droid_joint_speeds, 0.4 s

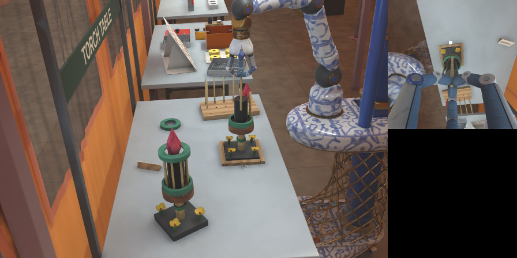R joints -12 14 19 78 -5 89 66, 450 194 387, 1 -1 -100, 81 -58 1, 3, tips 0 -10 132, 7 4 132, -9 5 132. Torso joints 529. Base. Camera 618 1648 985, 1 -87 -49, -100 2 -6

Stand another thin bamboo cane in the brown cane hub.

[0.08, -0.09, -0.05, 0.35, 0.03, -0.26, -0.05, 1.00, 0.000, 0.000, 0.000, 0.000, 0.000, 0.000, 0.000, 0.000, 0.000, 0.000, 0.000, 0.000, 0.000]
